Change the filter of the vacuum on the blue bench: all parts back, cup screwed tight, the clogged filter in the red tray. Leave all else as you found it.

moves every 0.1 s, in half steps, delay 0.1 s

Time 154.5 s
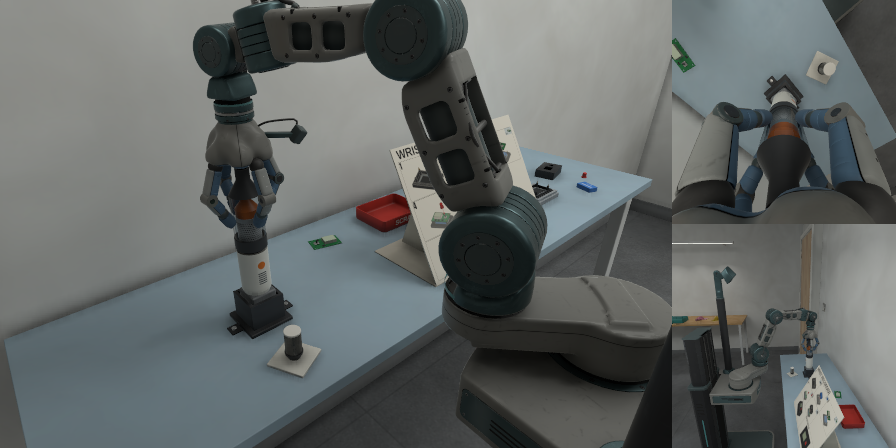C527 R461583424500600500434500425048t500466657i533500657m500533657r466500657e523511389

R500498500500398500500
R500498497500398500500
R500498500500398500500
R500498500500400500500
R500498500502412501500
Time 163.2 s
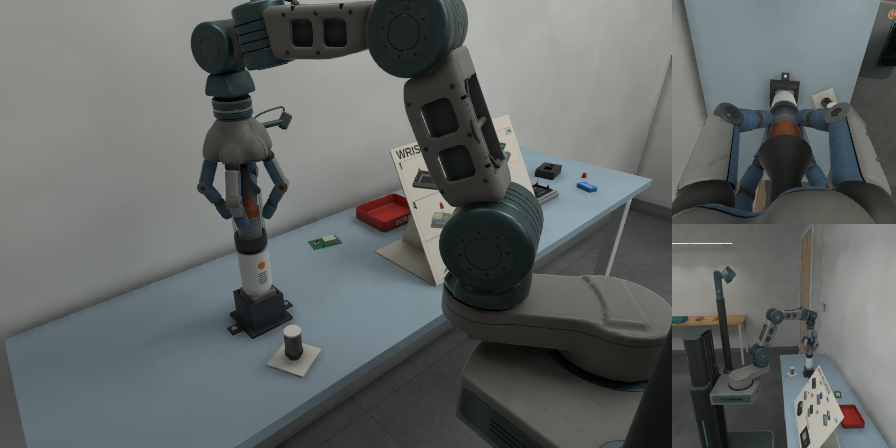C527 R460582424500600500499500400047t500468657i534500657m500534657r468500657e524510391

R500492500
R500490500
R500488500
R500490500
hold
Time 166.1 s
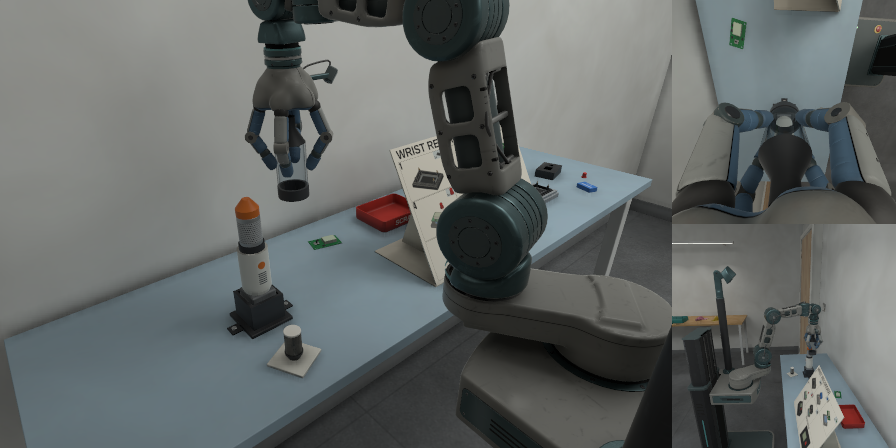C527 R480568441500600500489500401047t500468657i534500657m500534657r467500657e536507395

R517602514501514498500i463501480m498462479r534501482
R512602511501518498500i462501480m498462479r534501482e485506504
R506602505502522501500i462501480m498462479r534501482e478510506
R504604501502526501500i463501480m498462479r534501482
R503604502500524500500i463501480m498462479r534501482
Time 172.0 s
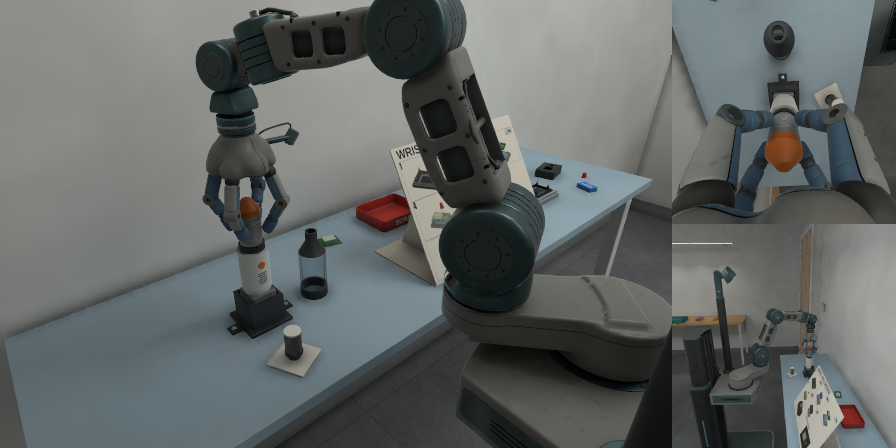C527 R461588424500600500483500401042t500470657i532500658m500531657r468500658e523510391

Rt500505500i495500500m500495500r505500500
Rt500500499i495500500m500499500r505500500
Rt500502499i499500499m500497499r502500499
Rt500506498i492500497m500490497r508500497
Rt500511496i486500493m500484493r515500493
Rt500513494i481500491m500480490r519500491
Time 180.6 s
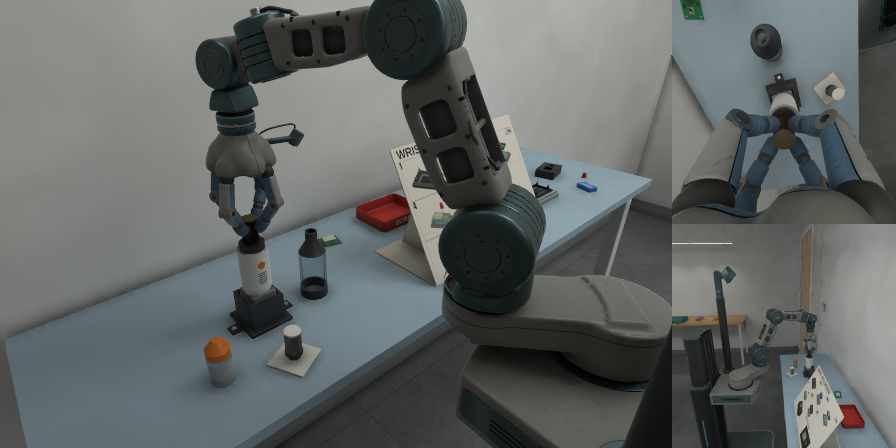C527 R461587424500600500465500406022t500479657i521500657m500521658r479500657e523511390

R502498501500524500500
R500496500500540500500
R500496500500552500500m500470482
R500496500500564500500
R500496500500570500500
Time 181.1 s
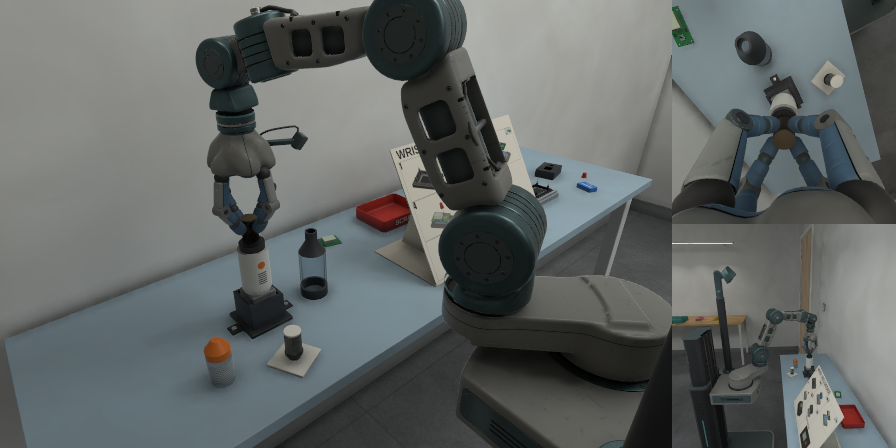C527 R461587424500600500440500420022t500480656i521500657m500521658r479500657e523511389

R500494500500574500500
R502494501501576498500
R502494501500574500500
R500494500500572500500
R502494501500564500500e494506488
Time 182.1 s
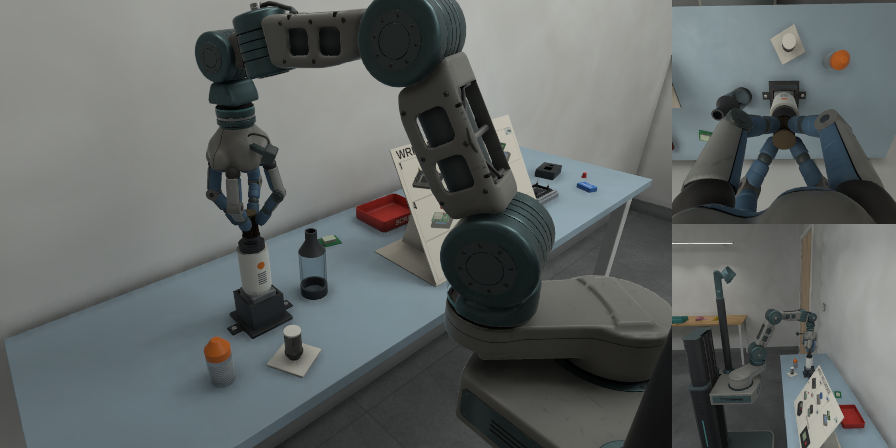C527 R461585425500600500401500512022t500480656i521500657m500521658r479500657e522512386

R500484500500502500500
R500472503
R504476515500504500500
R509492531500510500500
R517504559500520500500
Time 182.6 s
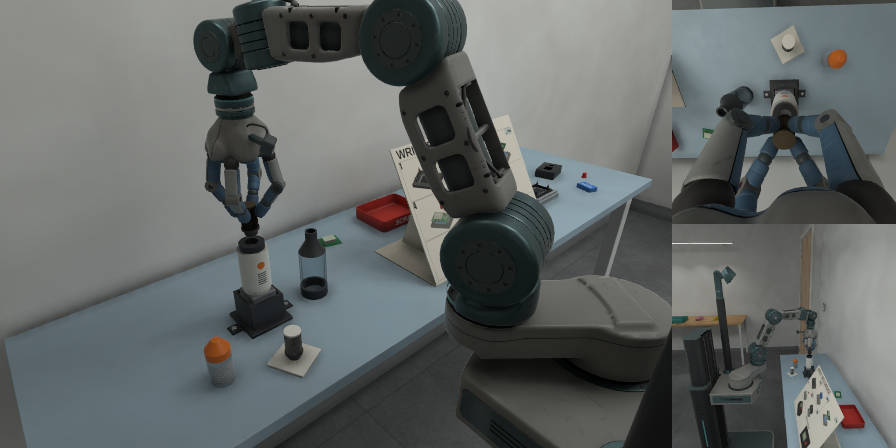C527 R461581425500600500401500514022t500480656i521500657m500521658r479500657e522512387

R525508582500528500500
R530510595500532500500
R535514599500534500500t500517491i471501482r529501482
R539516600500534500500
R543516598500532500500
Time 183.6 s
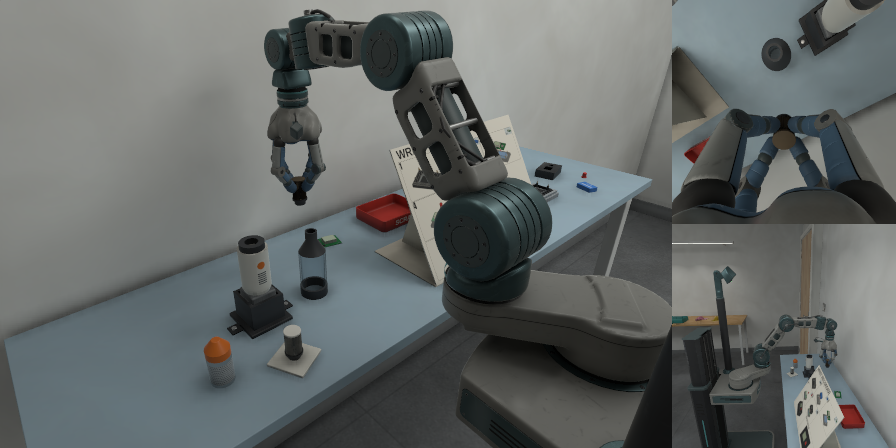C527 R481589475500600500424500565022t500480656i521500657m500521657r479500657e525520419

R561528583500528500500i471501482r529501482
R565528581500528500500i471502482r529502482e520528551
R566526580502528501500i471502482r529502482
R568526576503526500500i471502482r529502482
R572528574501526498500i471502482r529502482
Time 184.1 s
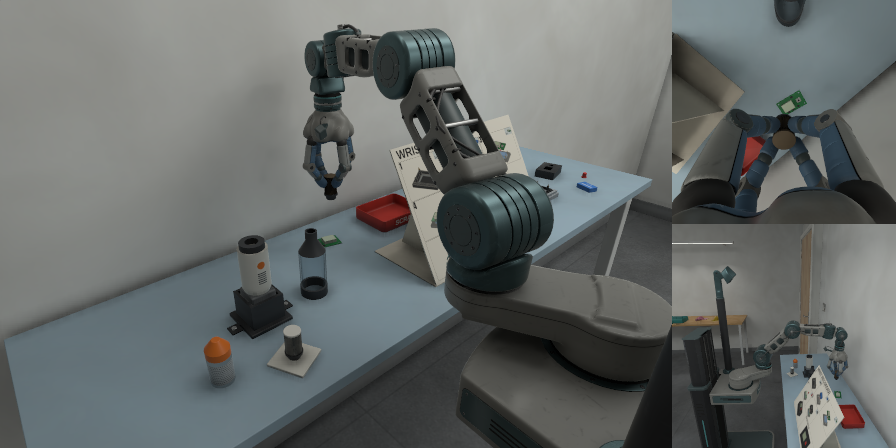C527 R496596495500600500442500581022t500480656i521500657m500521657r479500657e530526431

R575528571500524500500i471502482r529502482
R576526569500524500500i471502482r529502482
R580526567502524501500i471502482r529502482
R579528562502522501500t500516492i471502482r529502482
R576526555500518500500i471502482r529502482
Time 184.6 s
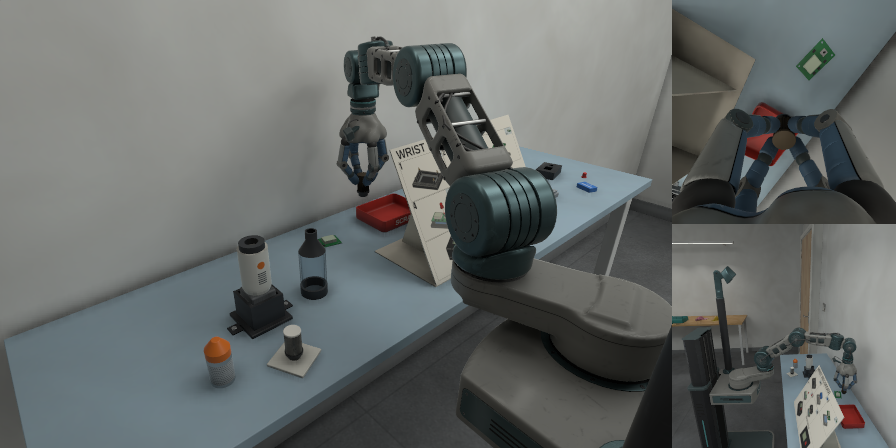C527 R517603514500600500462500593022t500480656i521500657m500521657r479500657e539533446

R568522549500514500500i471502482r529502482
R550518533502510501500i471502482r529502482
R527514517503506500500i471502482r529502482
R510508507i471502482r529502482
Ri471502482r529502482
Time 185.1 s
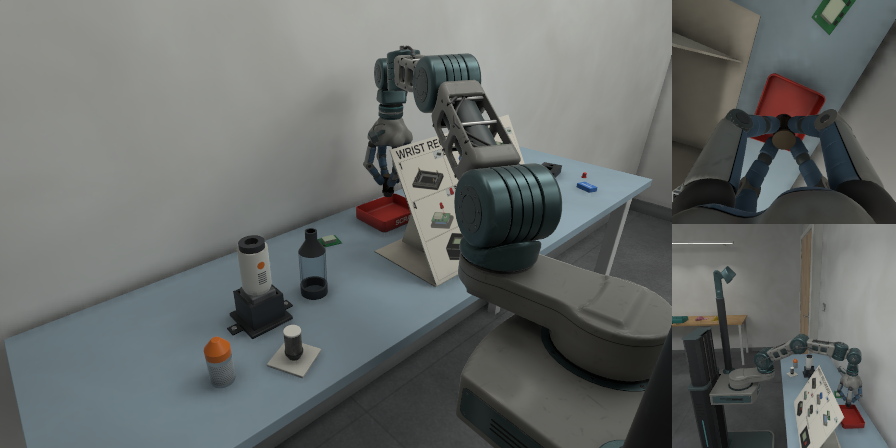C527 R532609525500600500474500596022t500480656i521500657m500521657r479500657e547537455

Ri471502482r529502482
Ri471502482r529502482
Ri471502482r529502482
Ri471502482r529502482
R499508502i471502482r529502482
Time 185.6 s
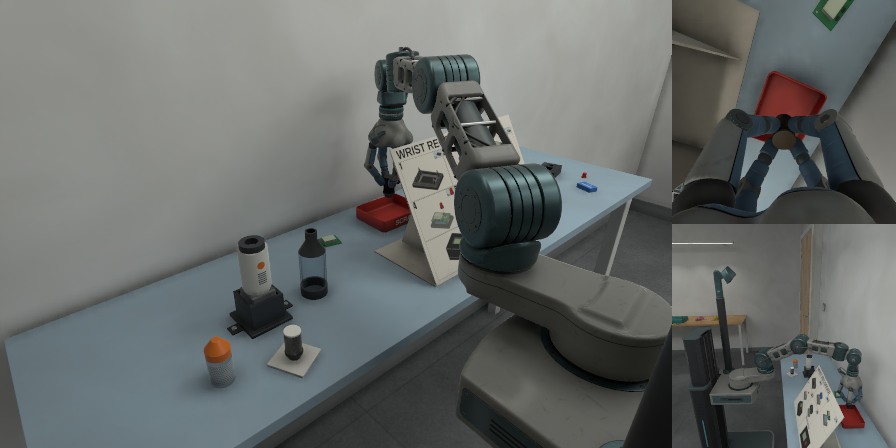C527 R532610525500600501474499596022t500480656i521500657m500521657r479500657e547538455

R500520507i471502482r529502482
R500538510i471502482r529502482e496528512
R501554508i471502482r529502482
R498558503500500500500i471502482r529502482
R500550500i471502482r529502482
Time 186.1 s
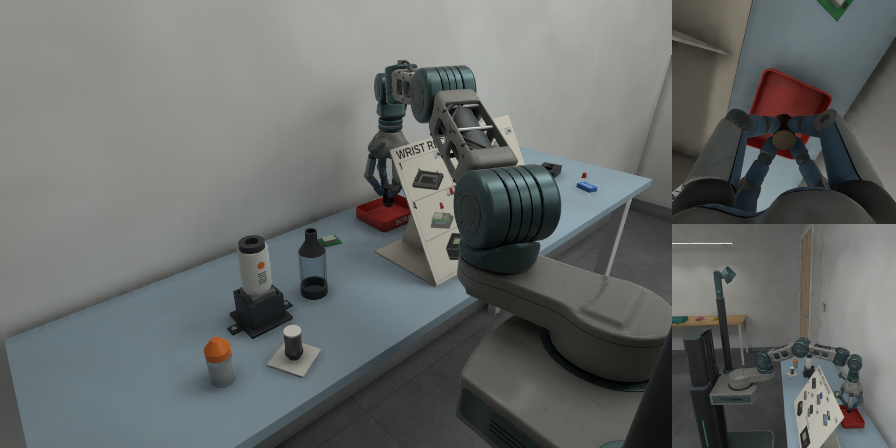C527 R532619527500600500474500596022t500480656i521500657m500521657r479500657e547542457

R500536500i471502482r529502482
R500524500i471502482r529502482
R500514500i471502482r529502482
R500506500i471502482r529502482
Ri471502482r529502482
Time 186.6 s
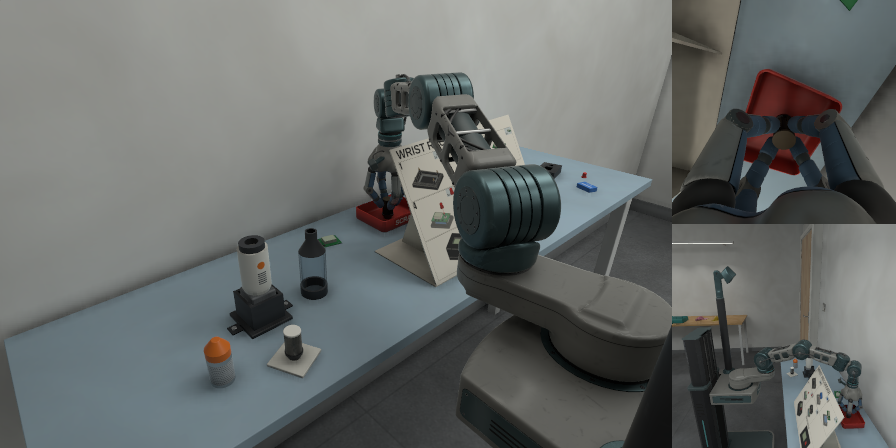C527 R532626527500600500474500596022t500480656i520500657m500521657r479500657e546546458

Ri471502482r529502482
Ri471502482r529502482
Rt500508496i484501492m500484492r516501492
R500500500t500501500i500500501m500501500r499500500
Rt500498500i502500500m500502500r498500500
R500500500t500496500i504500500m500504500r496500500
Rt500491500i509500499m500509500r491500500
Rt500490500i510500499m500509499r491500499
Rt500494501i507500500m500506500r494500500
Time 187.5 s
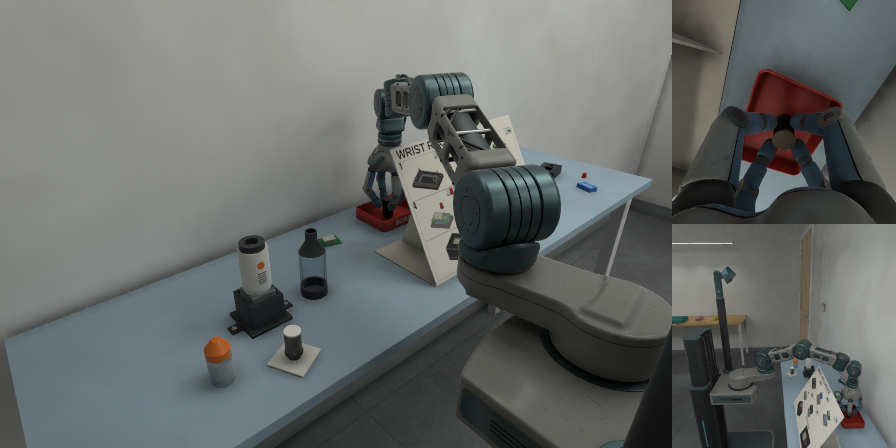C527 R532626527500600500474500596036t500472657i527500657m500528658r473500657e546546458

Ri503500500
R500488500
R500470500
R498458499
R497458498
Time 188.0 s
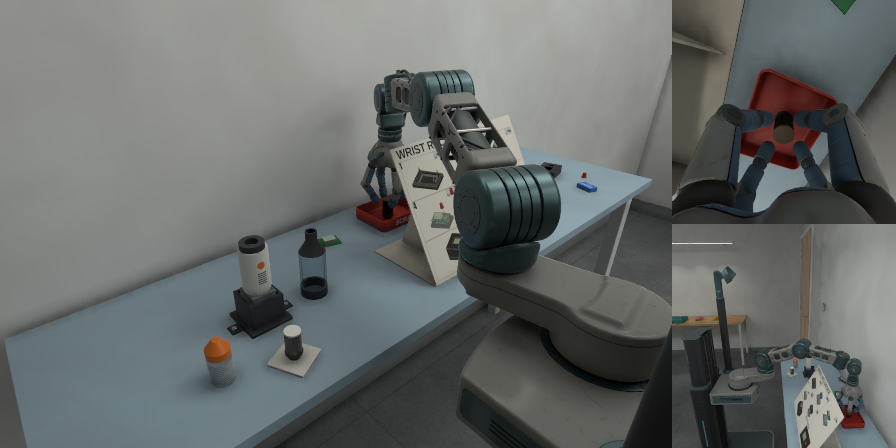C527 R532622527500600500474500597044t500468658i532500657m500532658r468500657e547544457

R485466487
R467474471500496500500
R445476453500492500500
R431474438500490500500
R425470429498488499500
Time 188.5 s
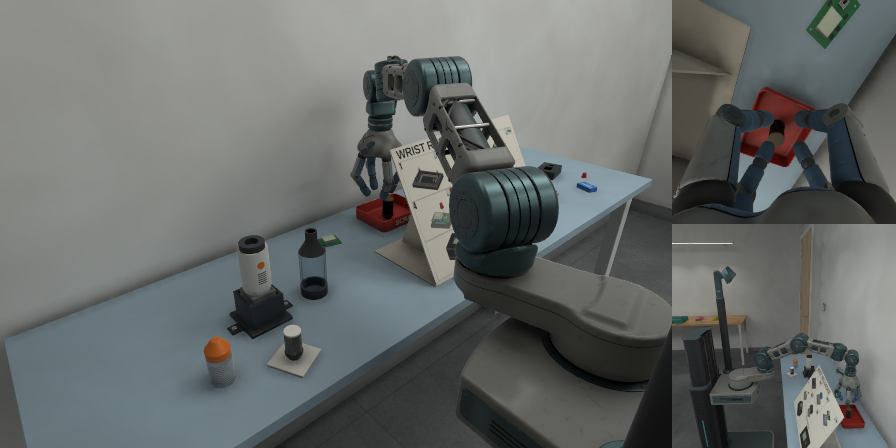C527 R523614519500600501470499595044t500468658i532500657m500532658r468500657e543538452

R426468425498486499500
R428470421500486500500e461468435
R431470418500488500500e463470432
R433468415498486499500e467470432
R439470414498486499500
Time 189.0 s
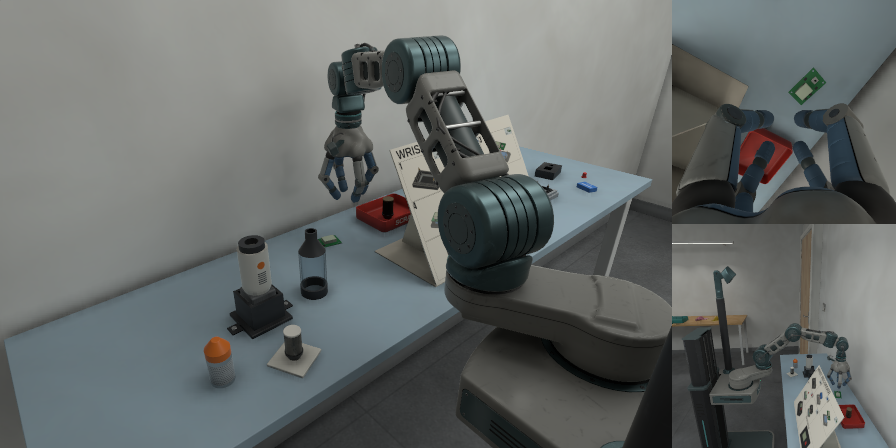C527 R504606498500600501459499591044t500468658i532500657m500532658r468500657e533528434

R443470412497486500500
R447466410499484502500
R451466408500484500500
R455464406498484499500
R459462404498484499500
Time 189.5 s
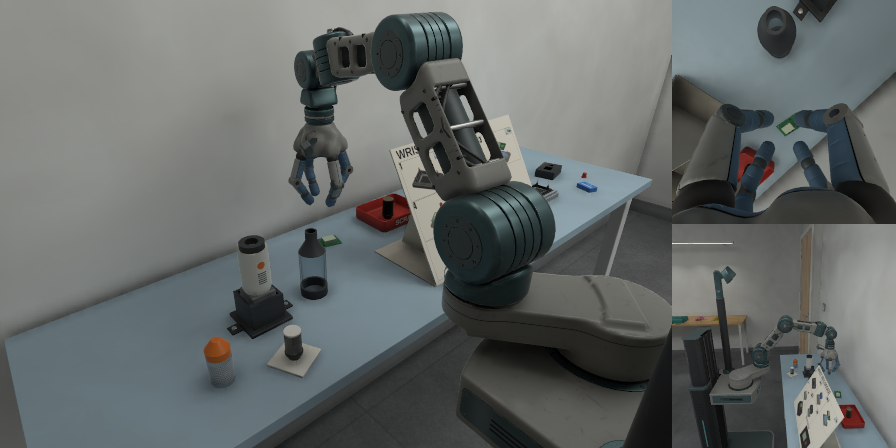C527 R489597474500600501446499584044t500468658i532500657m500532658r468500657e527519415

R465460405498486499500
R470464402500484500500
R473474397500484500500
R476484394498484499500
R479492392498482499500
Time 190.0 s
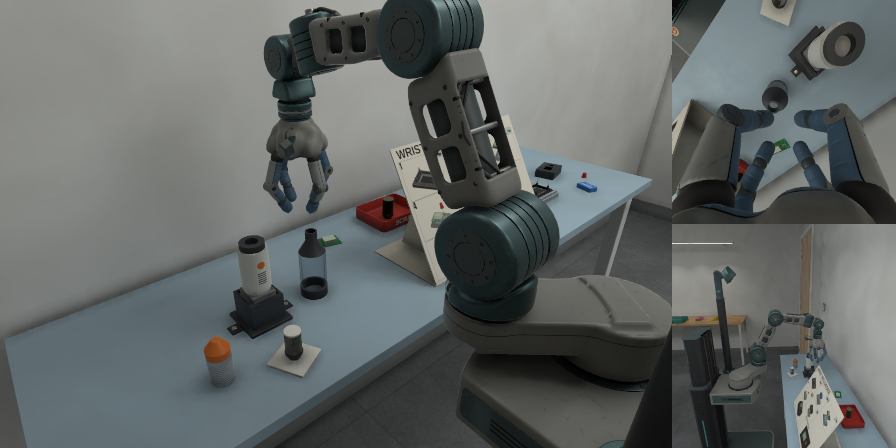C527 R480588444500600501433499574044t500468658i532500657m500532658r468500657e529510391

R485496391497480500500
R492498391497482500500e517488426
R496504396498482499500e517490428
R498514400500482500500
R502524412500484500500
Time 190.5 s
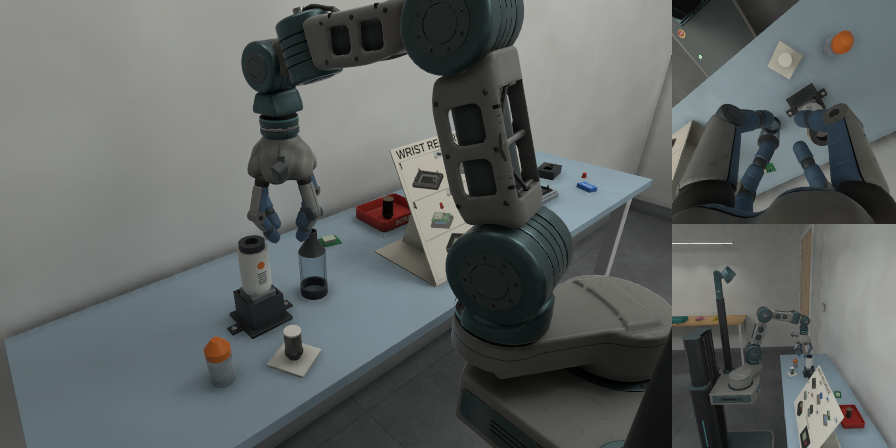C527 R478588418500600500422500563044t500468658i532500657m500532658r468500657e532507376

R503534424498486499500
R504548434498486499500
R505564445500488500500
R506576457500490500500
R504582471500492500500
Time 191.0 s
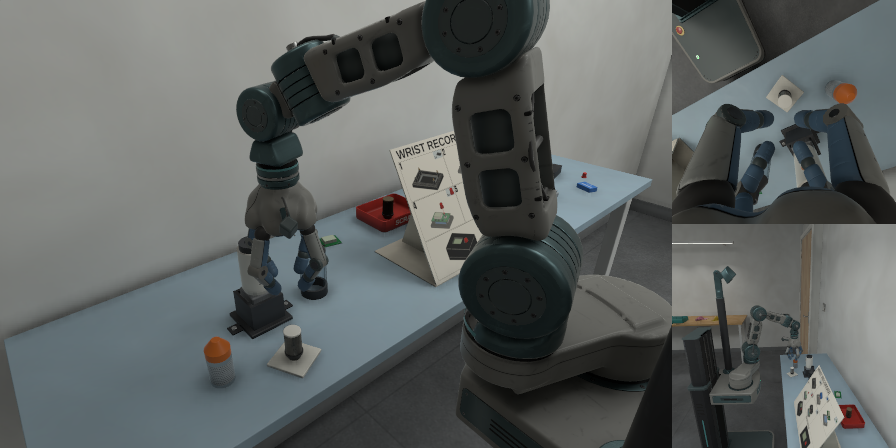C527 R479601399500600500415500553044t500468658i532500657m500532658r468500657e535506365

R502574484500494500500
R500554493499494502500
R500532497
R502514501500500500500
hold
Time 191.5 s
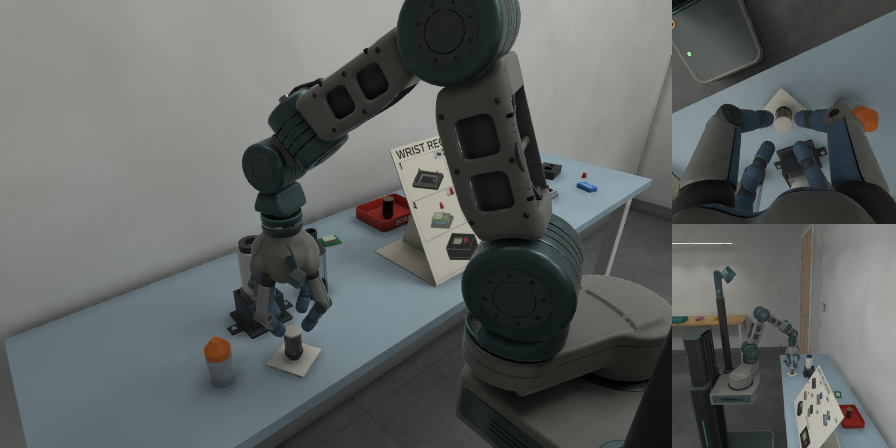C527 R479616396500600500413500549044t500468658i532500657m500532658r468500657e530508367

R500498500
hold
hold
R500520500
R502542501
R500550503
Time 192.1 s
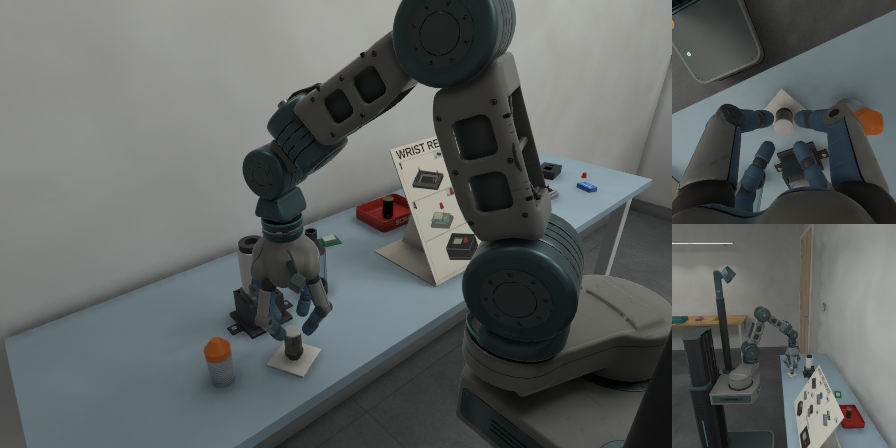C527 R479621396500600500413500549044t500468658i532500657m500532658r468500657e527509369

R500544500
R501526498
hold
hold
hold
Rt500506500i496500500m500495500r505500500
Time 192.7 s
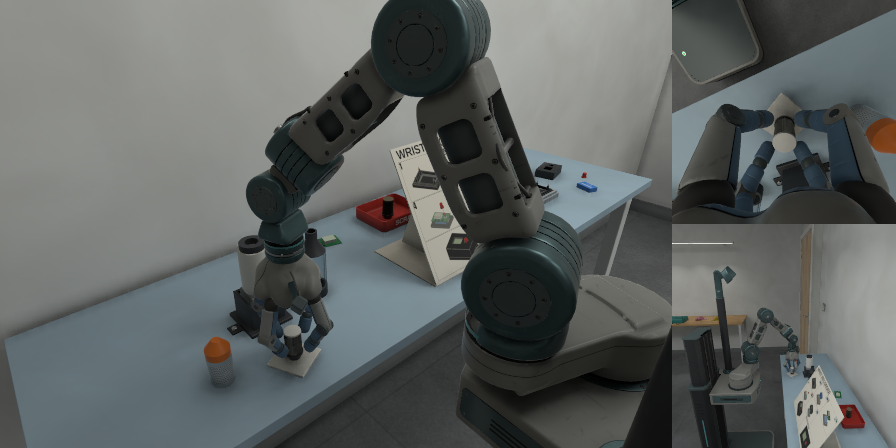C527 R479627396500600500413500549044t500468658i532500657m500532658r468500657e524511371

hold
Rt500506500i496500500m500495500r505500500
Rt500506500i496500500m500495500r505500500
Rt500506500i496500500m500495500r505500500
Rt500506500i496500500m500495500r505500500
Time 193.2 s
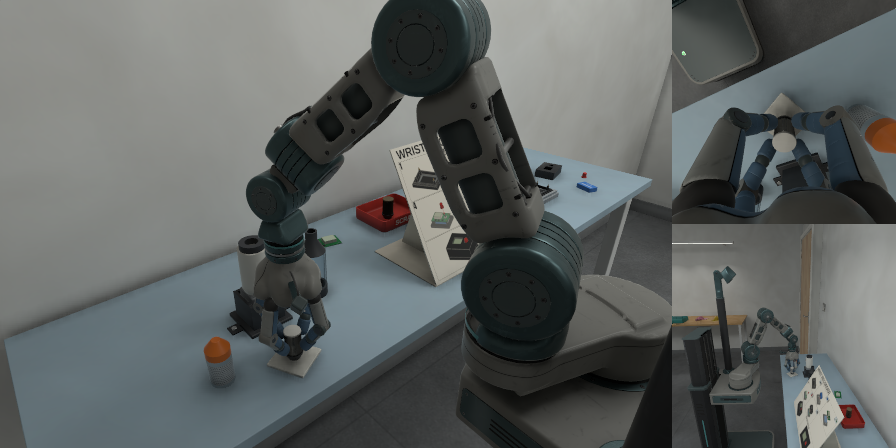C527 R479627396500600500413500549028t500478658i526500657m500525658r475500657e524511370

Rt500506500i496500500m500495500r505500500
Rt500500499i496500500m500499499r502500500
Ri496500500r500500499
Rt500504499i499500500m500496499r502500499
Rt500510497i493500497m500488496r510500496
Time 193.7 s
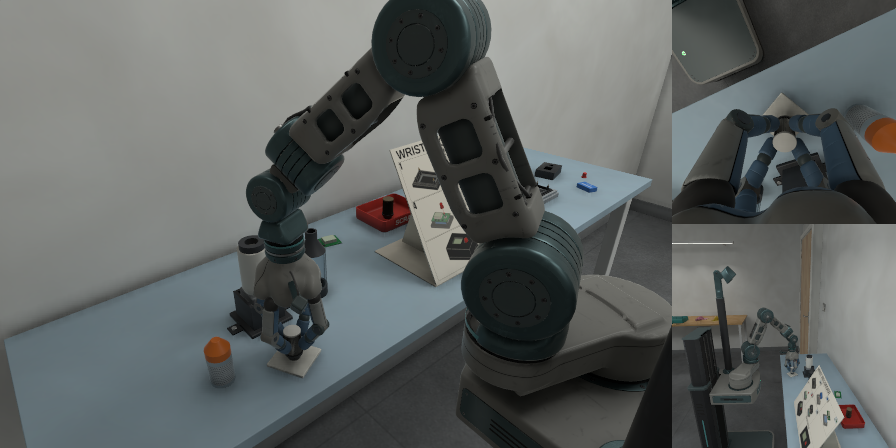C527 R479627396500600500413500549027t500479658i522500658m500524658r477500658e524511370

Rt500514495i487500494m500482493r517500493
R499498502i486500493m500482492
R499482502
R499458502t500512494m500482491r516500492
R497430508
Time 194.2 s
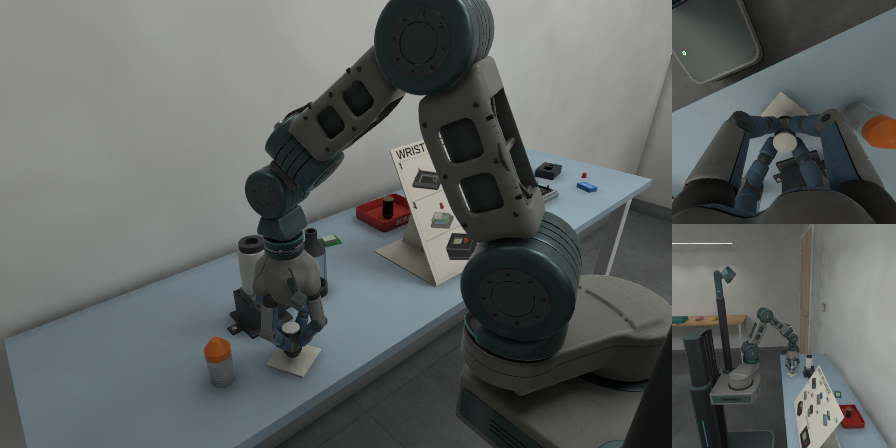C527 R479624396500600500413500549023t500481658i521500657m500523658r479500657e525511370

R490410517500502500500t500513494i486500493m500481491r517500492
R481402530t500514493i483500491m500479489r519500490
R474402540498504499500t500515492i481500490m500477488r521500489e509498504
R469406549498504499500t500516492m500476488
R467410553500504500500
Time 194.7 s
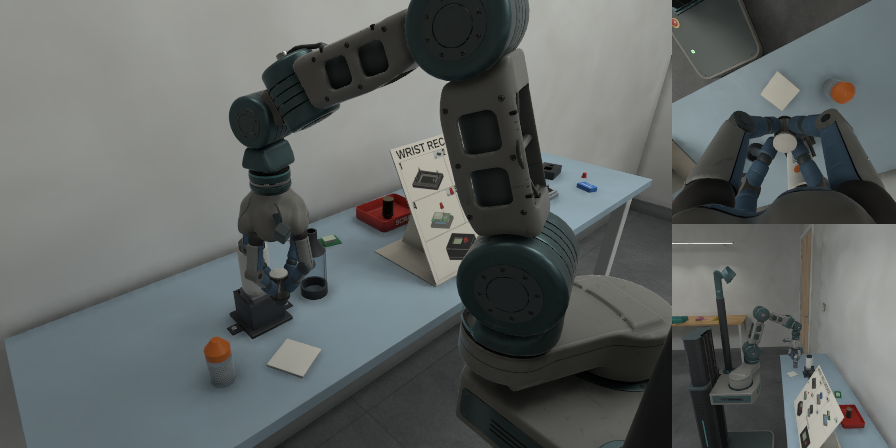C527 R474597405500600500414500551023t500481658i521500657m500523658r479500657e532507369

R461418561500504500500
R456428567498504499500
R455448569498504499500
R458470566
R472492546500502500500
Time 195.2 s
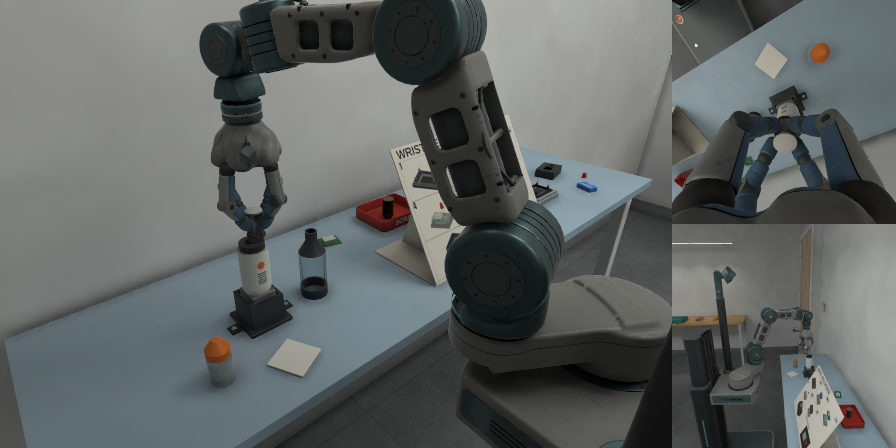C527 R463580421500600500416500554022t500481658i521500657m500523658r479500657e523511382

R485506524
R494506508
R499502502502500501500
hold
R500500500
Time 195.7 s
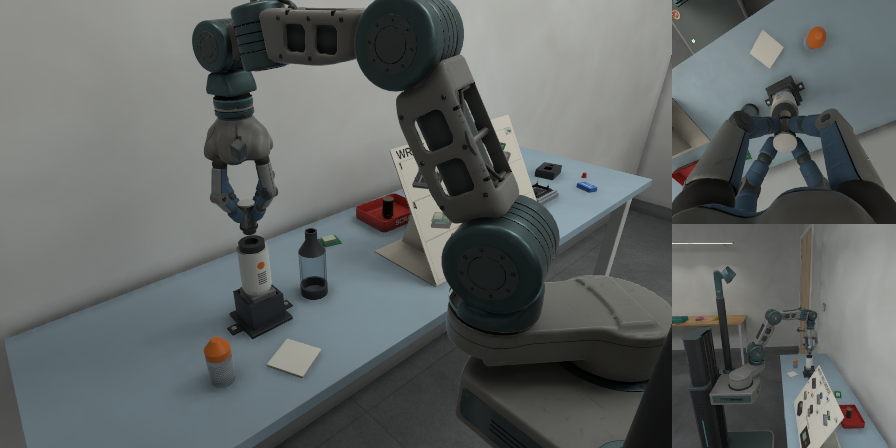C527 R461581424500600500416500554022t500481658i521500657m500523658r479500657e521513385

hold
R501506498
R502512497
R502514497500498500500
R501516498500494500500
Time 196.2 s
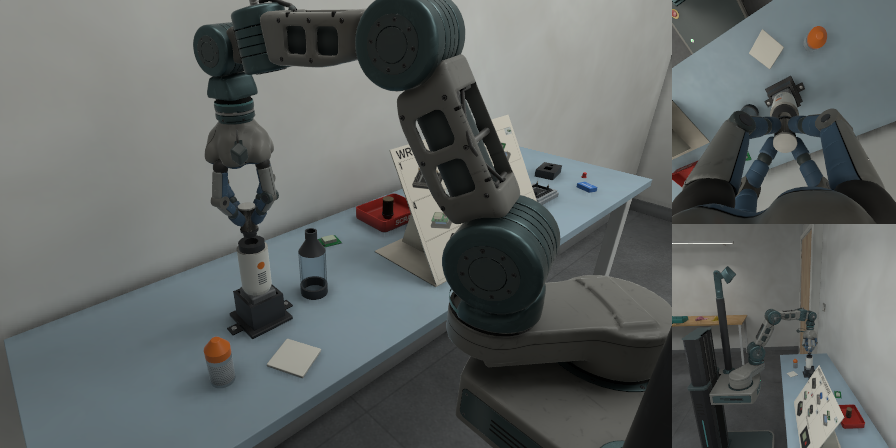C527 R461583424500600500416500554022t500481658i521500657m500523658r479500657e521512384

R502516501500484500500
R502512501500474500500
R502512501500466500500
R500510500500466500500
R500506500500478500500
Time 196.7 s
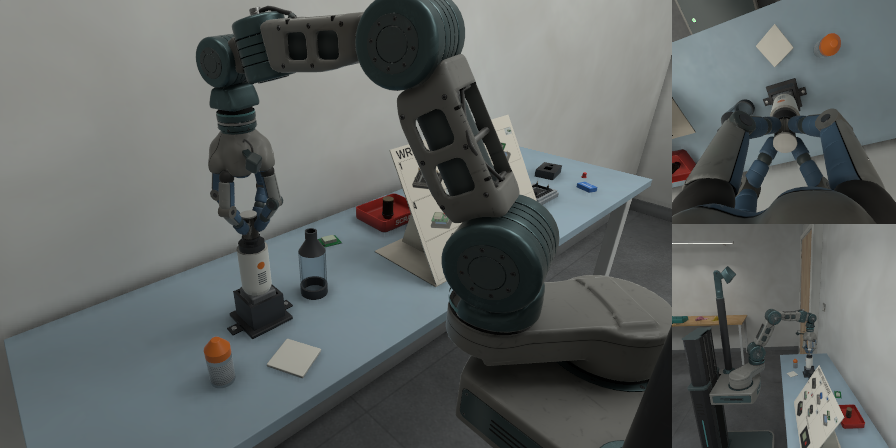C527 R461587424500600500405500533022t500481658i521500657m500523658r479500657e521512385

hold
hold
R500508500i479501489m499475487r523501488
R500512500t500517492i478501488m499474486
R500516500m499473485r524501487
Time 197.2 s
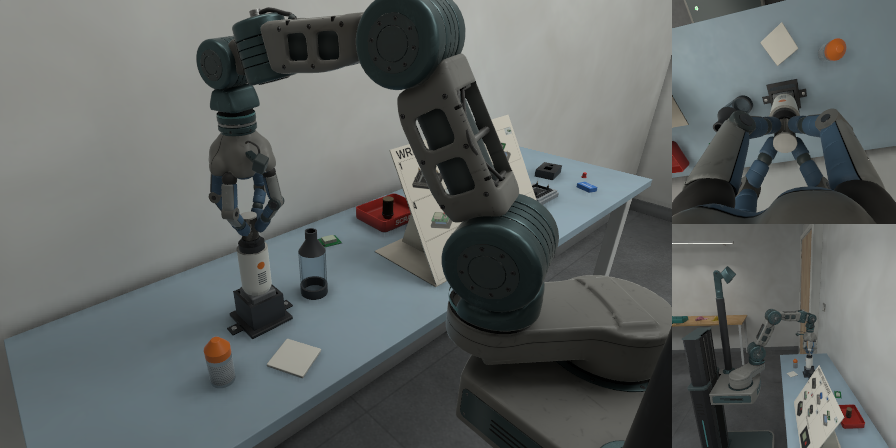C527 R461587424500600500404500529022t500481658i521500657m500523658r479500657e521512385

R500518500i478501488m499474486r524501487
R500518500
R500516500
hold
R500514500t500517491
R500506500
R500498500
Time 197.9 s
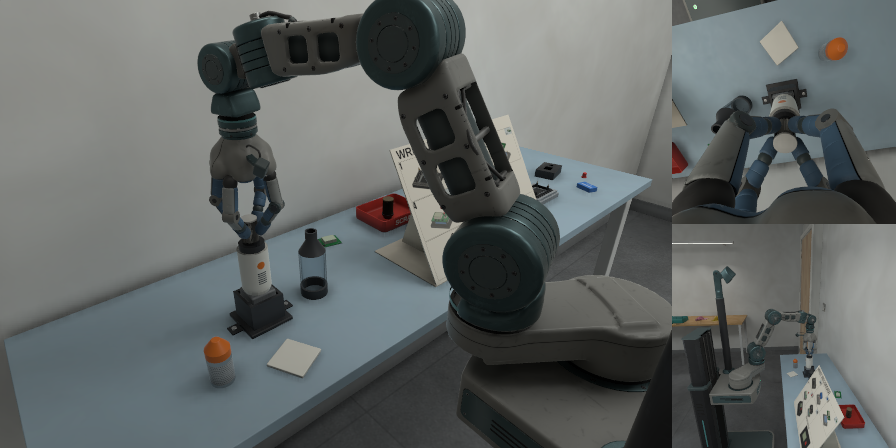C527 R461588424499600501404499529022t500481658i521500657m500523658r479500657e521512385

R500496500
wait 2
Rt500509496i489500495m500486494r513500494
Rt500501500i499500500m500500499r500500499
Rt500498500i502500500m500502500r498500500
Rt500496500i504500500m500504500r496500500
Rt500488499i511500500m500509500r490500500
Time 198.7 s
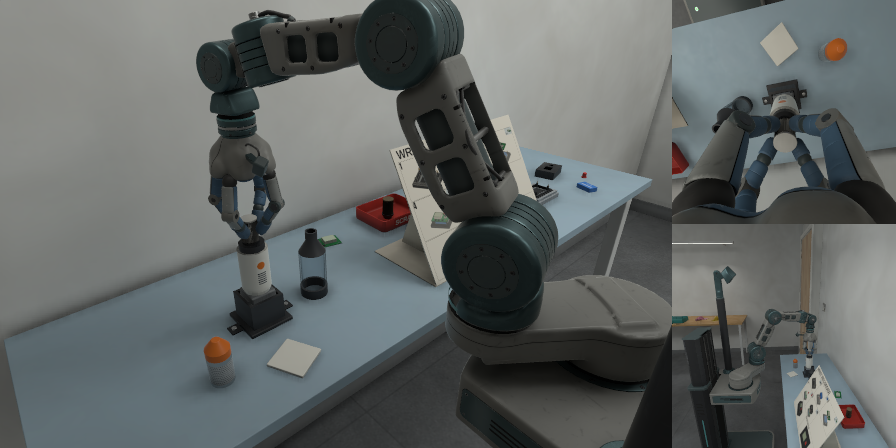C527 R461588424500600500404500529028t500479658i523500657m500526658r476500657e521512385

Rt500482499i516500500m500514499r485500500
Rt500487499i510500500m500509499r490500500
Rt500494500
hold
Rt500501500m500499500
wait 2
R500482500500496500500
